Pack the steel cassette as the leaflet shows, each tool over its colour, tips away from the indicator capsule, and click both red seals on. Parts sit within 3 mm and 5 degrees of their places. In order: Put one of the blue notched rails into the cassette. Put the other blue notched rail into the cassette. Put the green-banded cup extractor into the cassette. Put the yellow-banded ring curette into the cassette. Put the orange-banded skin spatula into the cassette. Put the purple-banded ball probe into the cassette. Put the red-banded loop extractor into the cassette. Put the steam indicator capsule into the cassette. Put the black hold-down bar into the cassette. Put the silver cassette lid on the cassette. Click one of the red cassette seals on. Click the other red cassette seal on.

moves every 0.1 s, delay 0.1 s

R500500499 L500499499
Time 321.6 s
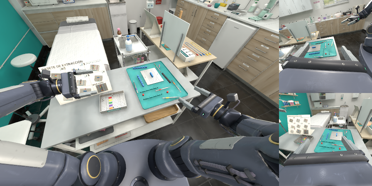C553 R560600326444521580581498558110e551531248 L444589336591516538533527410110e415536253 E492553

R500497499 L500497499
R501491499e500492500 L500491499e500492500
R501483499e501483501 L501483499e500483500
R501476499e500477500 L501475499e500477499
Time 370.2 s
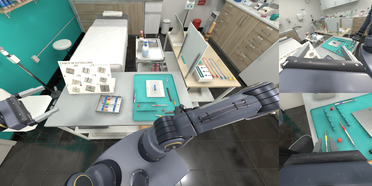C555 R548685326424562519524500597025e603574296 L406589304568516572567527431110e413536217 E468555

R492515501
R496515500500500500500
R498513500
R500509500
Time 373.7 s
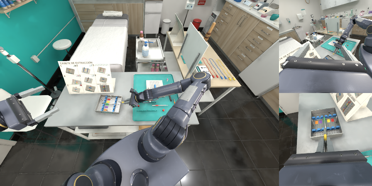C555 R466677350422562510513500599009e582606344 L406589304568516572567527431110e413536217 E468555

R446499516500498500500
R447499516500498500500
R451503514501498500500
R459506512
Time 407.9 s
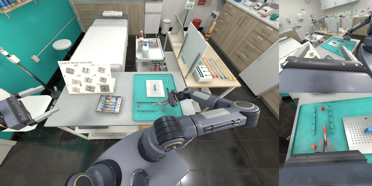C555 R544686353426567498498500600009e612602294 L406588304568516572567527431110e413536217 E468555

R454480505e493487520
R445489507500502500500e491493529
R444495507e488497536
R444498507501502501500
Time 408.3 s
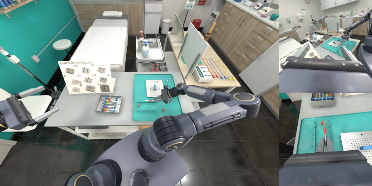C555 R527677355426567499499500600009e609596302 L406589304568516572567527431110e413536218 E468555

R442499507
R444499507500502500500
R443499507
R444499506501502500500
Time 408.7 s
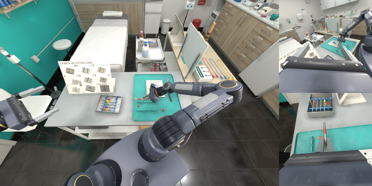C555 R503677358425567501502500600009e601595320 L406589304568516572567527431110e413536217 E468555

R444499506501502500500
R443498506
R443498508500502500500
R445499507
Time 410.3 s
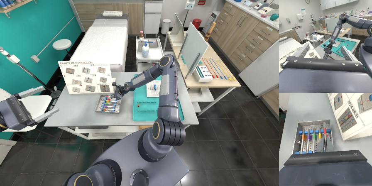C555 R438682366426567506508500600009e539591358 L407589304568516572567527431110e414536217 E468555

R501499499
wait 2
R501499499
R502499499
hold
R501499499
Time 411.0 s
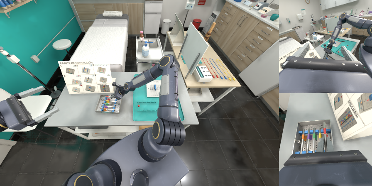C555 R438682366426567506508500600009e539591358 L407589304568516572567527431110e414536217 E468555

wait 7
R500500500500501500500
R499502500
R499507500
R500510499
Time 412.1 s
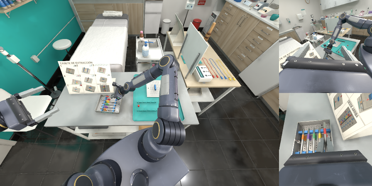C555 R438683366426567506508500600009e539591358 L407589304568516572567527431110e414536217 E468555

R501512499
R501512499
R501512499
R500511499
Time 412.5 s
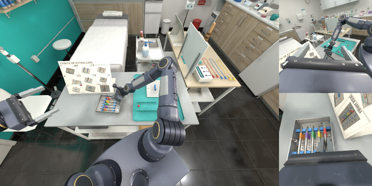C555 R438688366426567506508500600009e539595359 L407589304568516572567527431110e414536217 E468555

R500507500
R501504500
R501501499
hold
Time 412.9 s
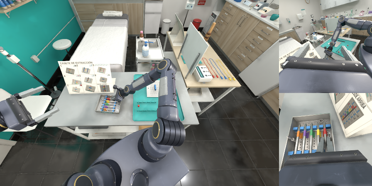C555 R438691366426567506508500600009e538599360 L407589304568516572567527431110e414536217 E468555

hold
R500500499500500500510
R500500499500500500506
hold
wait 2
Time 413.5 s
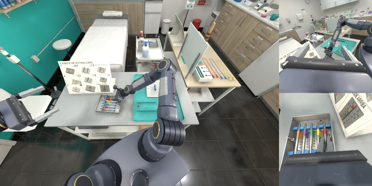C555 R438691366426567507509500600011e538599360 L407589304568516572567527431110e414536217 E468555

hold
R501493499
R501483499
R502471500500501500500
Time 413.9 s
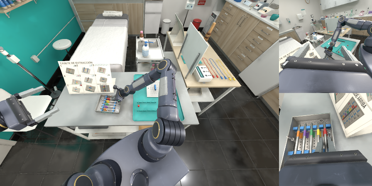C555 R438691366426567507509500600015e538598360 L407589304568516572567527431110e414536217 E468555

R505462502500503500500
R514463506500507501500
R526471513500513502500e516468486
R535485517500518502513e517475487
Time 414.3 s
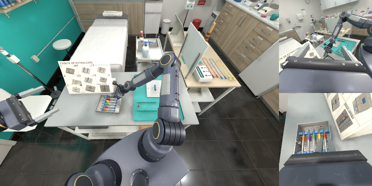C555 R440677367426566510513500599015e541585356 L407589304568516572567527431110e414536217 E468555

R539493519500520502500e516481489
R539499518501520501500e514487491
R539500519501520501500
R539501519501520501500
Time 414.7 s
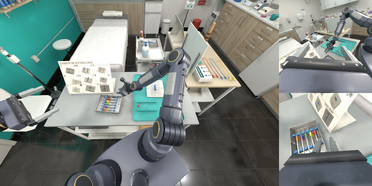C555 R455674375430565530539500592028e547577351 L407589304568516572567527431110e414536217 E468555

R540501519501520501500
R540502518501520501500
R539501518501520501500
R540501518501520501500e507497496
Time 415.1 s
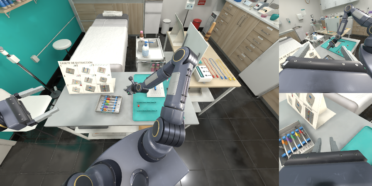C555 R471674383440563549563500578028e553574349 L407588304568516572567527431110e414536217 E468555

R540501518501520501500e506497496
R541502517501520501500e506499497
R541501517502520501500
R540500517502519500500
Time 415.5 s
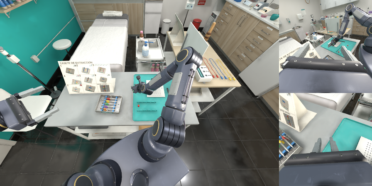C555 R487675391455562565582500557028e556573347 L407589304568516572567527431110e414536217 E468555

R542501517502520500500
R542501517502520500500
R542501516501521501500
R541501516501520500500
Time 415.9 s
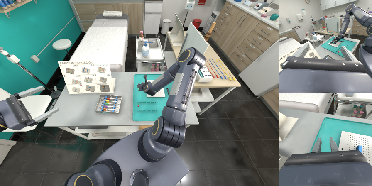C555 R504675398474560576595500532028e559574346 L407589304568516572567527431110e414536217 E468555

R541501516502520500500
R542501515502520500500e499502502
R542501515502521500500
R542500515502520500500
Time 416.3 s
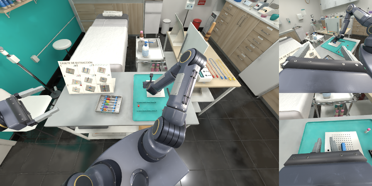C555 R520676405496558581600500504028e560575346 L407589304568516572567527431110e414536217 E468555

R541501514501520500500
R543501514501520499500
R541501514502520499500
R541501513502520499500
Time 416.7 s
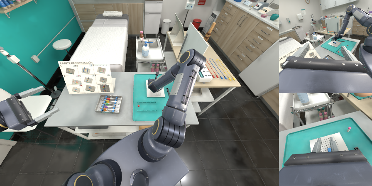C555 R538677411520557580597500476028e560576347 L407589304568516572567527431110e413536217 E468555

R542501513502521499500
R542501512501520499500
R540501512501520499500
R536500510501517499500
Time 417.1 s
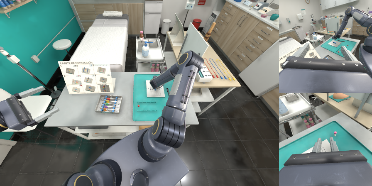C555 R555678417543554572586500449028e560579348 L407589304568516572567527431110e413536217 E468555

R529500509501514500500
R521499505501510500500
R511499503501506500500
R505499501500503499500
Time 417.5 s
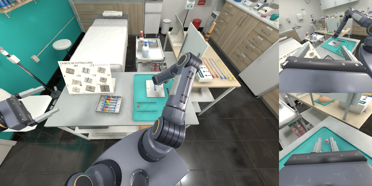C555 R567678421557553563574500433028e561582350 L407589304568516572567527431110e413536217 E468555

hold
hold
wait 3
R499499499
hold
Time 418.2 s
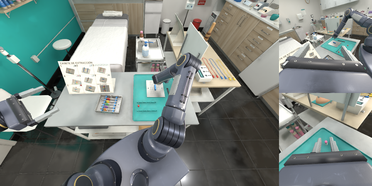C555 R568678422559553561572500431028e560583350 L407589304568516572567527431110e413536217 E468555

hold
hold
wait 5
R503502502
R507506505
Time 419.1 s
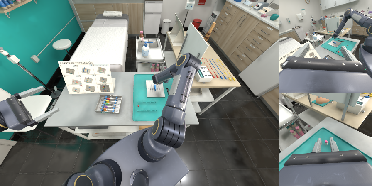C555 R568679422559553561572500431028e560583350 L407589304568516572567527431110e413536217 E468555

R509510507501500500500
R509512507
R508515506
R506515504
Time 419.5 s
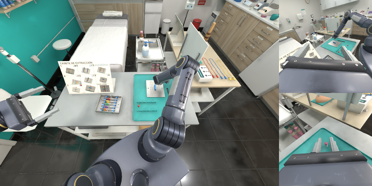C555 R571683425559553561572500431028e561587351 L407589304568516572567527431110e413536217 E468555

R503514502500500501500
R501512500
R500508499
R500504499
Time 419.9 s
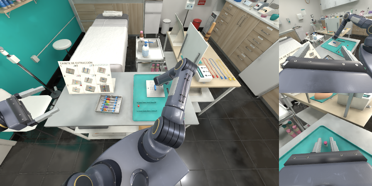C555 R572689426558553561572501431028e561592353 L407589304568516572567527431110e413536217 E468555

R500501499
hold
hold
R499499499500500500472
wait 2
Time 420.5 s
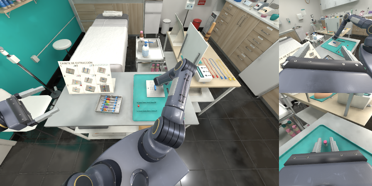C555 R573690426558553561572501431028e561593353 L407589304568516572567527431110e413536217 E468555

hold
hold
hold
hold
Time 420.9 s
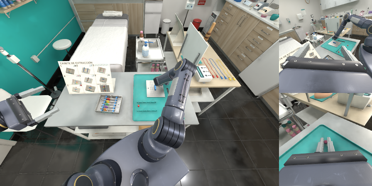C555 R572690426558553561572501431011e561593353 L407589304568516572567527431110e413536217 E468555

hold
R500487499
R499475499
R492463497500497500500
R483460494500493500500
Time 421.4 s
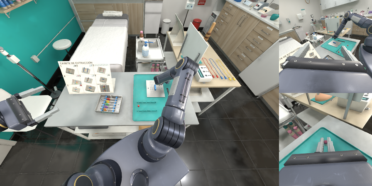C555 R572684426558553562572501431011e561590352 L407589304568516572567527431110e413536217 E468555

R469466490500487500500
R457478486500483500500
R449489484500480500500
R448494484500480500500
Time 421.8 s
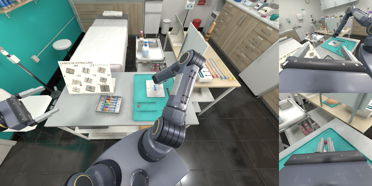C555 R558672422545553572584500446011e561577347 L407589304568516572567527431110e413536217 E468555

R449498484500480500500
R449499484501479500500
R449499483501479500500
R450499483500480500500
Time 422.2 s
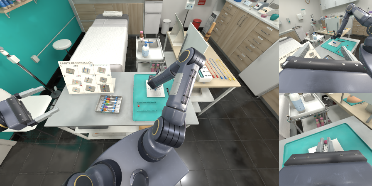C555 R537671415523553582596500473011e559574346 L407589304568516572567527431110e413536217 E468555

R448500482500480500500
R448500482500479500500
R448499481500479500500
R448499481500479500500
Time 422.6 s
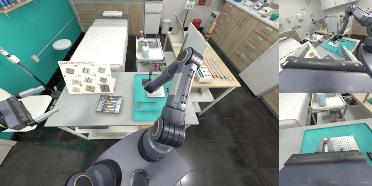C555 R516671408499553585600500502011e557574347 L407589304568516572567527431110e413536217 E468555

R448500481500480500500
R449500481500480500500
R449499481500479501500
R448499480500479501500
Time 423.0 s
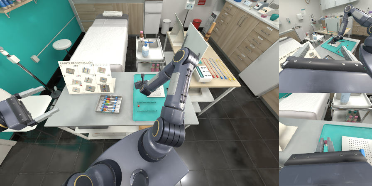C555 R495672401475553581596500530011e553575349 L407589304568516572567527431110e414536217 E468555

R449499479500479500500e486503505
R449499479500479500500
R450499479500479500500
R450499479500480500500
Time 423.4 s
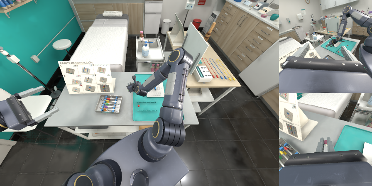C555 R474671392452553570583500556011e548577351 L407589304568516572567527431110e414536217 E468555

R450499479500480500500
R451499479500480500500
R451499478500479501500e483508506
R451499478500479501500e482509506
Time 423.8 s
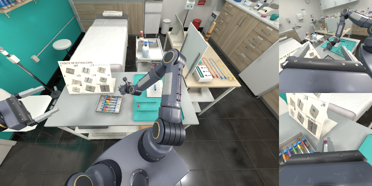C555 R453671384434553554563500577011e543580354 L407589304568516572567527431110e414536217 E468555

R451499478500480500500e483512507
R451499478500480500500e484515507
R451499477500479500500
R452500477500479500500
